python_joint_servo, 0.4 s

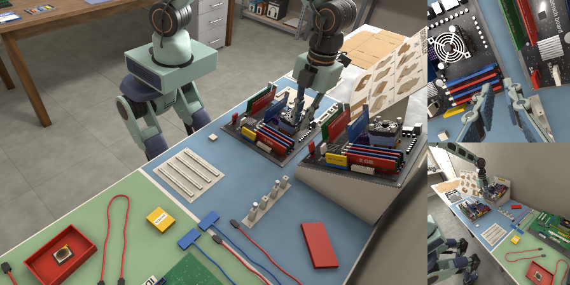R joints -19 30 -22 96 13 57 89, 540 25 141, 0 1 -100, 99 -12 0, 18. Torso joints 312. Base. Camera 771 -612 630, -47 55 -69, 73 68 5
arm.servo_j([-0.330, 0.520, -0.381, 1.670, 0.231, 0.993, 1.561])
arm.gripper.move(0.018)
torso.move(0.312)
base.move(0.000, 0.000, 0.000)

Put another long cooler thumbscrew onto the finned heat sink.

arm.servo_j([-0.011, 0.585, -0.208, 1.532, 0.142, 1.031, 0.631])
